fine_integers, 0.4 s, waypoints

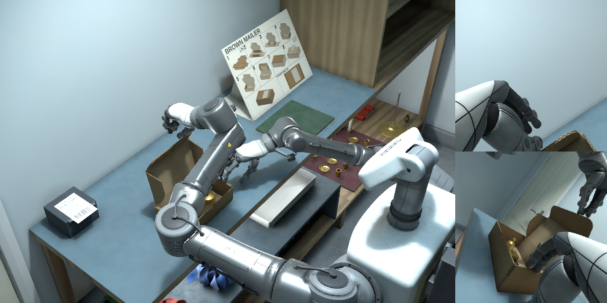R 648 -142 62, 24 41 -88, 45 76 47, 53, tips 13 16 134, 26 85 136, 7 86 135, -11 43 71. L 780 -34 264, 40 2 -92, -92 -3 -40, 11, tips 16 -34 134, 26 -61 136, 6 -62 135, -11 -44 65. Base. Camera -194 887 1289, 49 -59 -64, -78 -63 -2
64751,-14176,6232,7679,28219,7080,5315,1293,1620,13414,2578,8533,13553,692,8577,13539,-1051,4345,7138,77993,-3393,26368,-20222,19649,-4005,1143,1586,-3392,13366,2557,-6116,13587,578,-6194,13497,-1069,-4406,6472,0,0,0

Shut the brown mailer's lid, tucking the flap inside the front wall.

64748,-14185,5538,7744,28383,6852,4964,1333,1671,13418,2544,8285,13532,714,8127,13552,-1051,4334,7081,81554,-3379,24972,-21999,21420,-981,3350,1403,-2290,13418,2582,-7549,13540,651,-7540,13558,-1068,-4372,7063,-10,0,0
